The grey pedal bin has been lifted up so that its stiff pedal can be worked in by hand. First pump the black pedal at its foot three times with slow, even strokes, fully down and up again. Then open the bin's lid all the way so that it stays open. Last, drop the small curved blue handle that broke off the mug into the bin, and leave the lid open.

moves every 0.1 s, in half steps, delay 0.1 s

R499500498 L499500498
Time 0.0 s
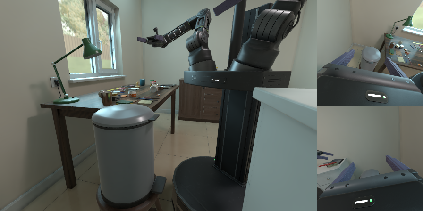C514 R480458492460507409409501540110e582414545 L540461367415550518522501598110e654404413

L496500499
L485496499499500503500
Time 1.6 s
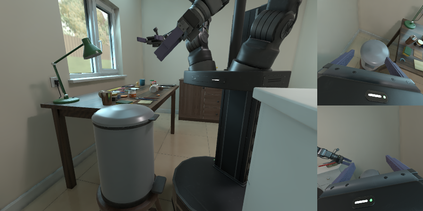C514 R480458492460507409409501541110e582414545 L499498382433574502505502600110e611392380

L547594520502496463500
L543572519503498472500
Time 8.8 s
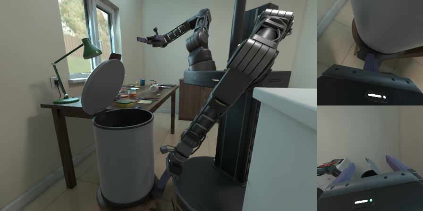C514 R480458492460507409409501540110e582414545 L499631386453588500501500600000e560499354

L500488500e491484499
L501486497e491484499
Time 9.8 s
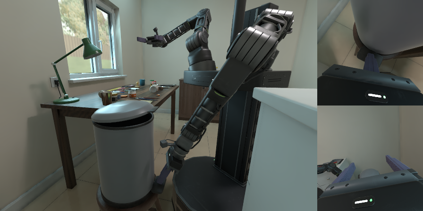C514 R480458492460507409409501540110e582414545 L499625386453588500501500600000e559492352

L500512500
L502512499
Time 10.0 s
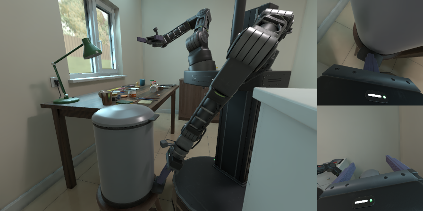C514 R480458492460507409409501540110e582414545 L499626386453588500501500600000e559493352

L502516499
L502522499
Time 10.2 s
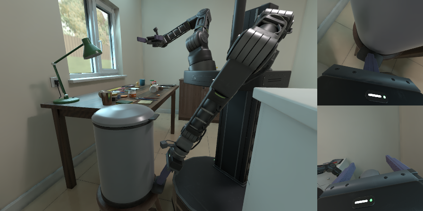C514 R480458492460507409409501540110e582414545 L499626386452588500501500600000e559494352

L502524499
L502524499
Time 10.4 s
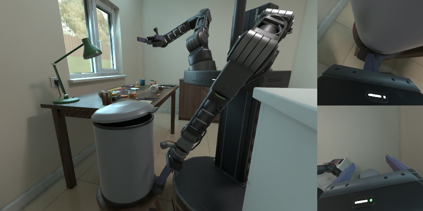C514 R480458492460507409409501540110e582414545 L499627386452588500501500600000e559495353

L502524499
L502524499
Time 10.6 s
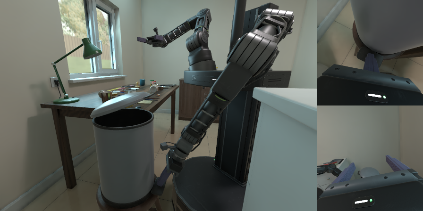C514 R480458492460507409409501540110e582414545 L499628386452588500501500600000e559496353

L502522499
L502520499
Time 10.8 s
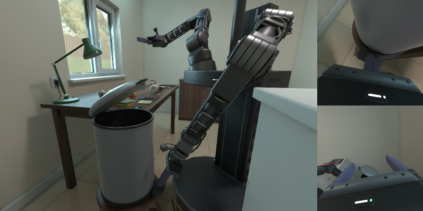C514 R480458492460507409409501540110e582414545 L499630386452588500501500600000e560497354

L502518499
L502516499
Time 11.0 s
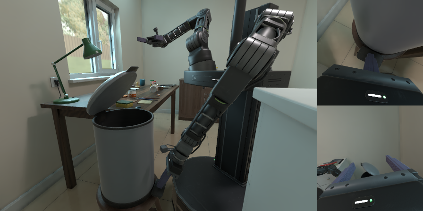C514 R480458492460507409409501540110e582414545 L499631386452588500501500600000e560498354

L502514499
L502512499
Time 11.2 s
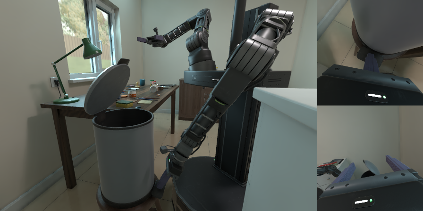C514 R480458492460507409409501540110e582414545 L499632386452588500501500600000e560499355

L502512499
L504512499
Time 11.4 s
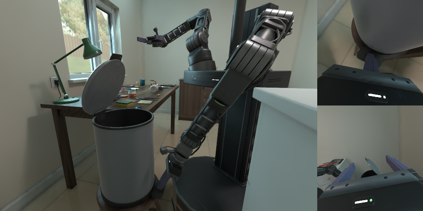C514 R480458492460507409409501540110e582414545 L499633386452588500501500600000e560500355

L504512499
hold
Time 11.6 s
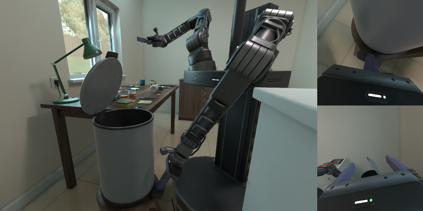C514 R480458492460507409409501540110e582414545 L499633386452588500501500600000e560500355

L504514499
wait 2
L504510499
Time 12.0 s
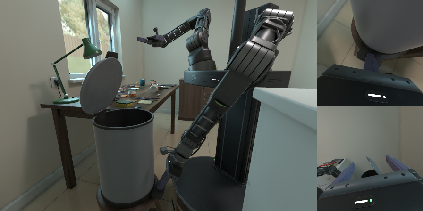C514 R480458492460507409409501540110e582414545 L499633386452588500501500600000e560500355

L504506499
L504502499
L504496499
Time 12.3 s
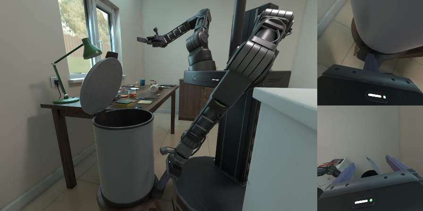C514 R480458492460507409409501540110e582414545 L499633386452588500501500600000e560500355

L504490499
L502486499
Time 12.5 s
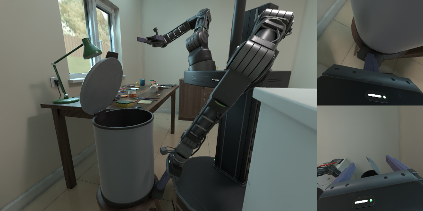C514 R480458492460507409409501540110e582414545 L499633386453588500501500600000e560500355

L500486500
L500488500
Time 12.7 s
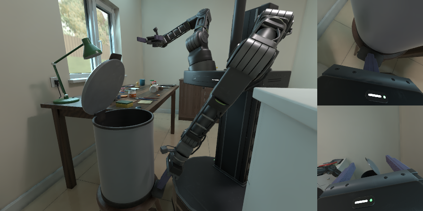C514 R480458492460507409409501540110e582414545 L499631386453588500501500600000e560498354

L500488500
L500488500
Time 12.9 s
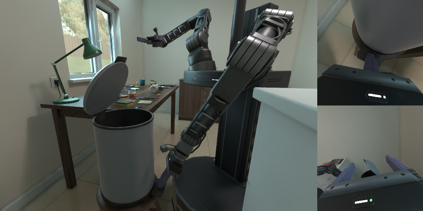C514 R480458492460507409409501540110e582414545 L499630386453588500501500600000e560497354

L500486500
L500486500
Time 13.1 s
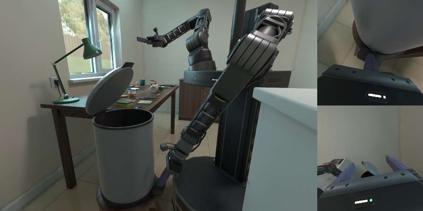C514 R480458492460507409409501540110e582414545 L499629386453588500501500600000e560496353

L500488500
L502488499
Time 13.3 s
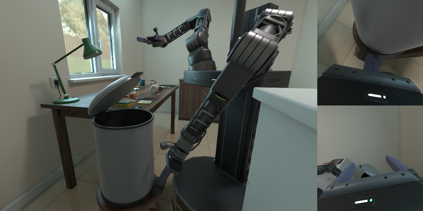C514 R480458492460507409409501540110e582414545 L499627386453588500501500600000e559495353

L502488499
L500492500
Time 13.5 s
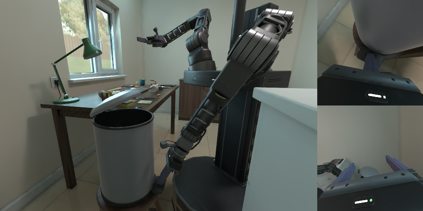C514 R480458492460507409409501540110e582414545 L499626386453588500501500600000e559494352

L500500500
L500506500
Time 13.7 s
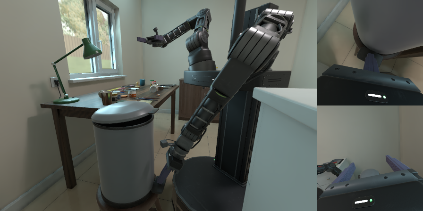C514 R480458492460507409409501540110e582414545 L499625386453588500501500600000e559493352

L502510499
L502512499
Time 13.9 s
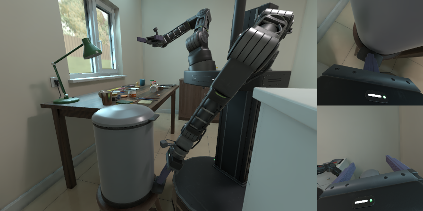C514 R480458492460507409409501540110e582414545 L499626386453588500501500600000e559493352

L502516499
L502522499
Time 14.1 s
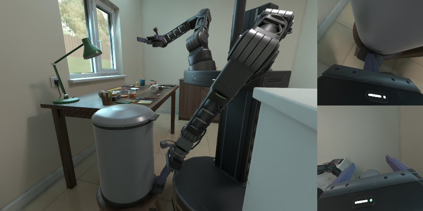C514 R480458492460507409409501540110e582414545 L499626386452588500501500600000e559494352

L502524499
L502526499
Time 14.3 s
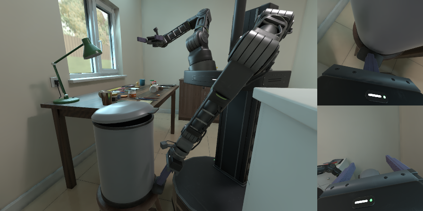C514 R480458492460507409409501540110e582414545 L499627386452588500501500600000e560495352

L502526499
L502524499
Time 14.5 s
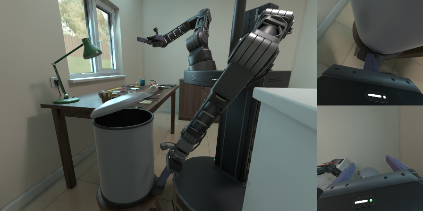C514 R480458492460507409409501540110e582414545 L499628386452588500501500600000e560496353

L502522499
L502520499
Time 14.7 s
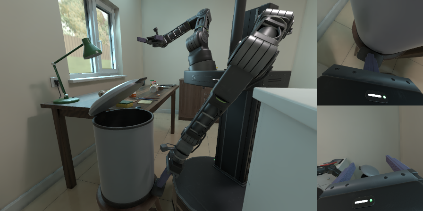C514 R480458492460507409409501540110e582414545 L499630386452588500501500600000e560498354

L502518499
L502516499
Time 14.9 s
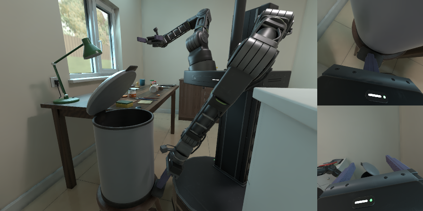C514 R480458492460507409409501540110e582414545 L499631386452588500501500600000e561499354

L502514499
L502512499
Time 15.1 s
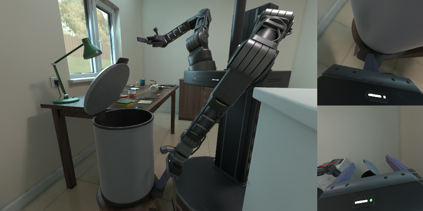C514 R480458492460507409409501540110e582414545 L499632386452588500501500600000e561500355

L504510499
L504510499
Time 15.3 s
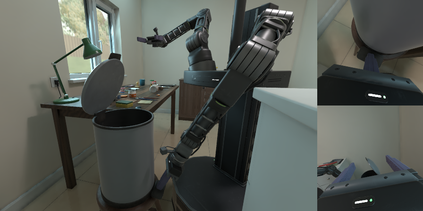C514 R480458492460507409409501540110e582414545 L499633386452588500501500600000e561500355

L504512499
hold
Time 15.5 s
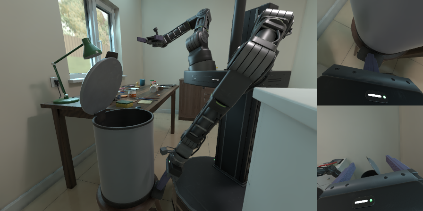C514 R480458492460507409409501540110e582414545 L499633386452588500501500600000e561500355

L504514499
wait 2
L504510499
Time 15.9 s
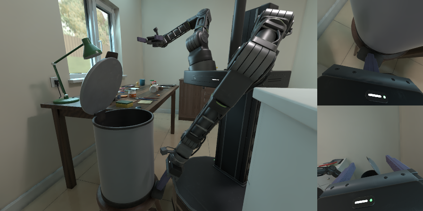C514 R480458492460507409409501540110e582414545 L499633386452588500501500600000e561501355

L504506499
L504502499
L504496499e490488501
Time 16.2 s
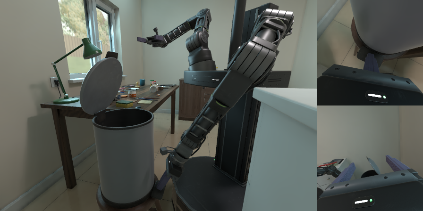C514 R480458492460507409409501540110e582414545 L499633386452588500501500600000e561500355

L504492499e486486503
L500488500e493488498
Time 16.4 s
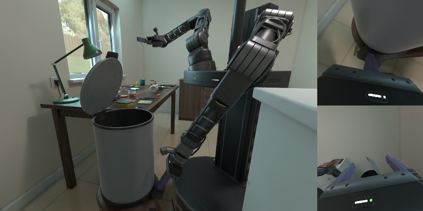C514 R480458492460507409409501540110e582414545 L499633386453588500501500600000e559499355

L500486500e498490494
L500486500e500488494
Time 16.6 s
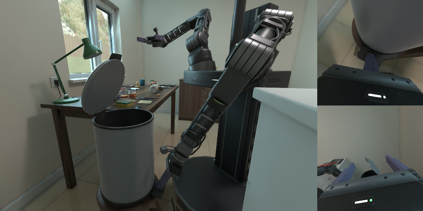C514 R480458492460507409409501540110e582414545 L499631386453588500501500600000e559498354

L500488500
L500488500
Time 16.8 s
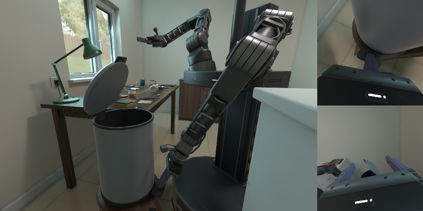C514 R480458492460507409409501540110e582414545 L499630386453588500501500600000e559497354

L501488502
L500488500
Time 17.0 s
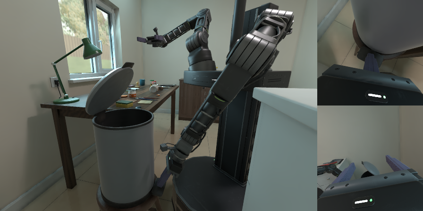C514 R480458492460507409409501540110e582414545 L499628386453588500501500600000e559495353

L500488500
L502486499
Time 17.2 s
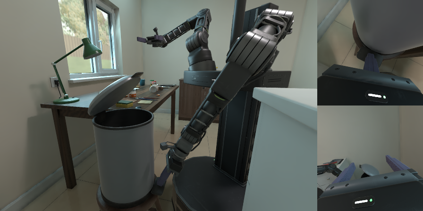C514 R480458492460507409409501540110e582414545 L499627386453588500501500600000e559495353

L502486499
L502484499
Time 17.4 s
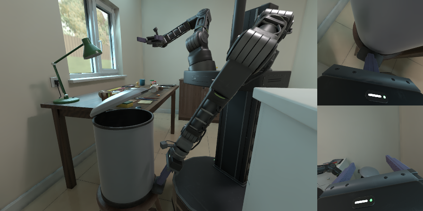C514 R480458492460507409409501540110e582414545 L499626386453588500501500600000e559493352

L504468499501500508500
L508448497501500516500
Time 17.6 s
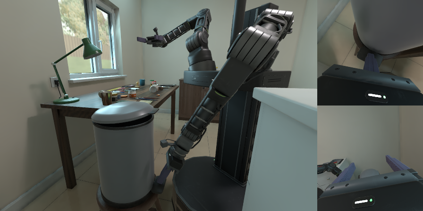C514 R480458492460507409409501540110e582414545 L499624386453588500501500600000e559492352

L513424494500500523500
L514406493499502528500
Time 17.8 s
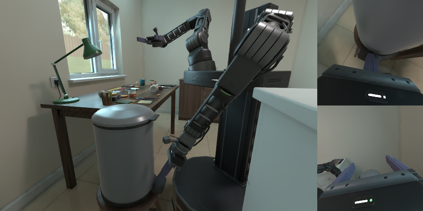C514 R480458492460507409409501540110e582414545 L500619386448585501501500600000e563491347

L515400495500502532500e580474449
L513398495501502534500e581478457
